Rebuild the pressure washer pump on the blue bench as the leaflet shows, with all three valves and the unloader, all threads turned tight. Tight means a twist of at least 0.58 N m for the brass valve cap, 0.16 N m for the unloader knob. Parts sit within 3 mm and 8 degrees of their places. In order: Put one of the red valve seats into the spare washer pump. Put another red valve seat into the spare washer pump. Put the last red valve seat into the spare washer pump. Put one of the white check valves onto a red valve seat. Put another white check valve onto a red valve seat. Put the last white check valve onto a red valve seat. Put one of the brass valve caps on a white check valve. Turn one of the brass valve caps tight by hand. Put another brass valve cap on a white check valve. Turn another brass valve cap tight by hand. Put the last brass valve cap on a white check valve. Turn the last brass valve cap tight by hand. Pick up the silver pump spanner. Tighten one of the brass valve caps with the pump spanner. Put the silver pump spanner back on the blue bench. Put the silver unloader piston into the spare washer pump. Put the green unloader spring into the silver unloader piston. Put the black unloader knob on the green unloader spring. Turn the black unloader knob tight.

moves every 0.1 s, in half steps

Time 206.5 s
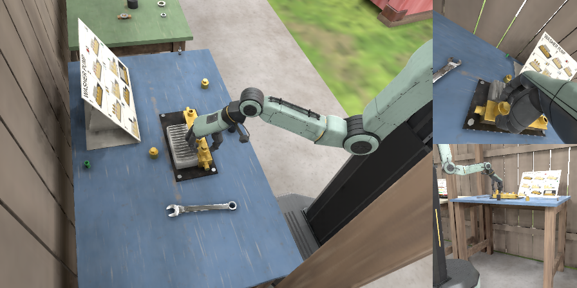C553 R514717410500600501400500505037t519528648i531584650m508584650r487548579e627666395

R500500500499444498500
R498500501499444498500
R499500503500440500500
R501500502500434500500
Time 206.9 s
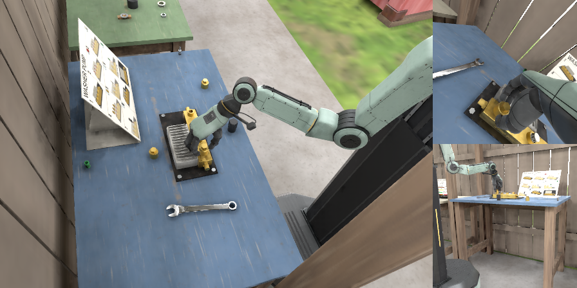C553 R513717410500600501407500463037t519528648i531584650m508584650r487548579e620665399

R500500500499430498500
R500500500499424498500
R498500501499420498500
R498500501498416496500
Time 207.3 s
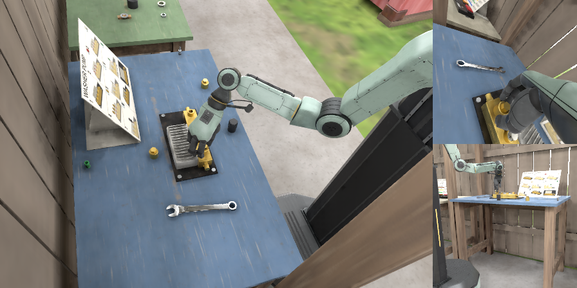C553 R514717410498600501448500415037t519528648i531584650m508584650r487548579e606660406

R500498500498414496500
R500498500501412497500
R500498500501412497500
R502498499501412497500
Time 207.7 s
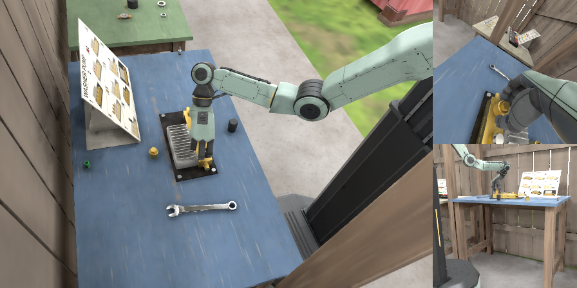C553 R513717410498600500511500401037t519528648i531584650m508584650r487548579e586649412

R502498499501412497500
R500498500501414497500
R500498500502420499500t500501500m500499500
R502498499504450498500t500504500i499496500m500496500
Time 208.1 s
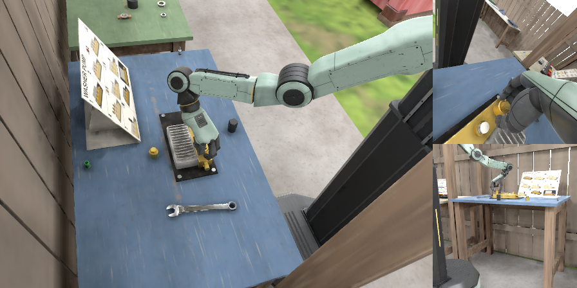C553 R513717410498600499569500427037t519528648i531584650m508584650r487548579e570636410

R502498499503486496500i499493500m500492500
R502498499502504499500t500504500i500496500m500495500
R500498500502508499500t501500500i500496500m500495500
R500500500502508499500t501502500i500501500m500499500
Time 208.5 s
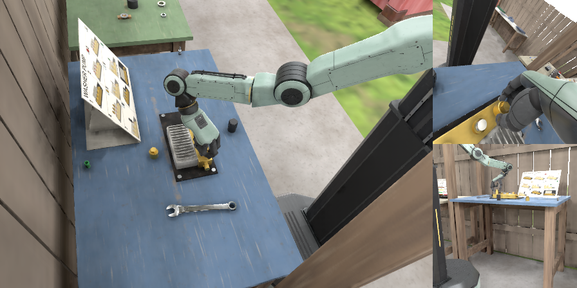C553 R514717410499600500572500431028t519531649i531579650m508578650r487548579e568635409

R500500500500508500500t501507499i500498500m500498499r500500498
Rt501511498i499496499m500496498r500500496
hold
Rt501512497i499494498m499494498r500500496
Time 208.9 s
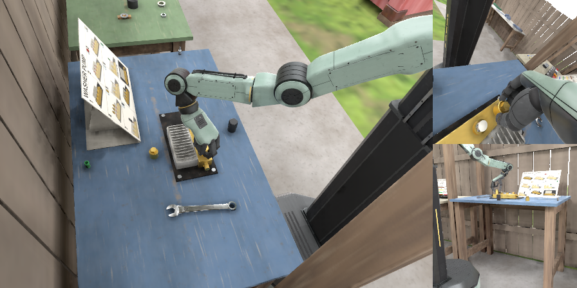C553 R513717410499600500569500428026t519533649i531578650m508578649r487548577e569636410

Rr500500497
R502500499500504500500r500500497
R500500500500534500500t501512497r500501497
R500500500500568500500r500501497
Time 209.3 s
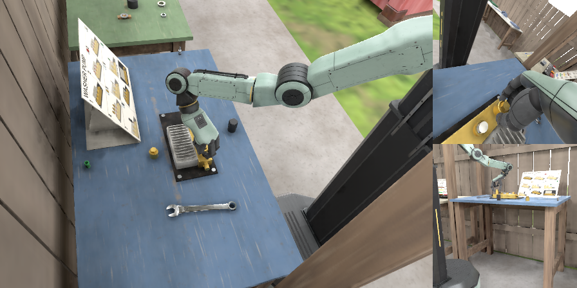C553 R513717410499600500561500421025t519533648i531578649m507576649r487549572e571638411

R503500501500584500500i499494499r500501497
R503500501500588500500
R502500499498588501500t502512497r500501498
R502500499499590503500
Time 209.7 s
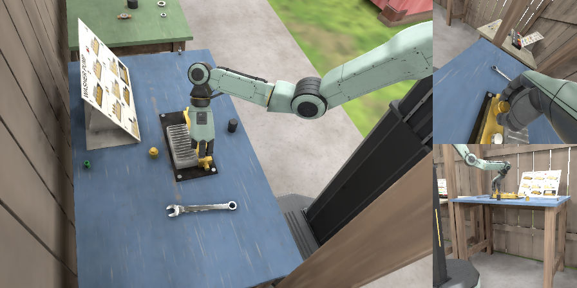C553 R513717410500600501500501400025t518533648i531578650m507577649r486550569e588651411

R502500499501592502500
R501500497500588500500r500502499
R501500497499584503500
R501500497499580503500
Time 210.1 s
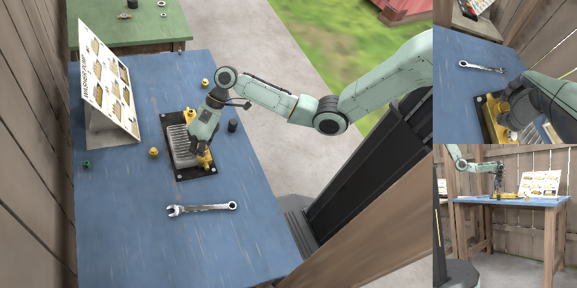C553 R514717411501600500438501422025t518533648i531577650m507577649r486552567e608661405

R501500497501576502500
R499500498501570502500
R499500498501566502500
R499500498503562501500
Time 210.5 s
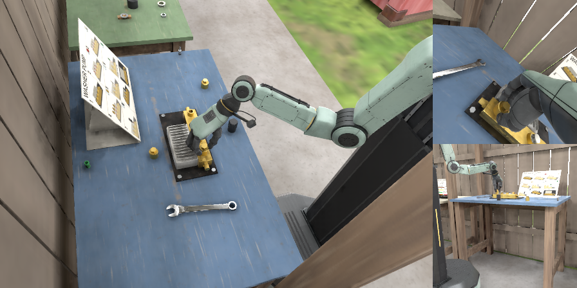C553 R514717410501600500406500465025t518533648i531577650m507577649r486552567e621665399

R499500498503558501500
R499500498501556502500
R499500498501554502500
R499500498503554501500
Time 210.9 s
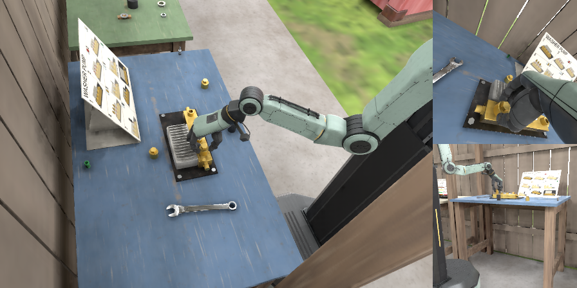C553 R514717410500600500400500508025t518533648i531577650m507577649r486552567e628667395

R499500498502554499500
R499500498500554500500
R499500498500556500500
R499500498502556499500
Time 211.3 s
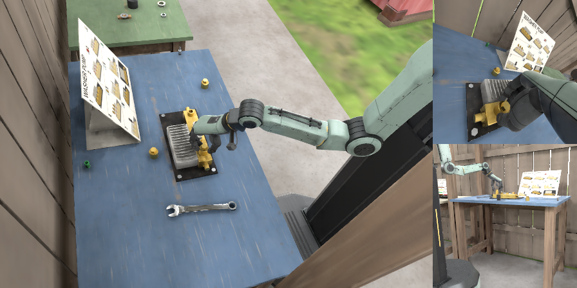C553 R514717410500600499410501543025t518534648i531578650m507577649r486552567e628667393

R497500499502558499500
R497500499502558499500t504512497i499494498
R497500499502564499500
R497500499502570499500
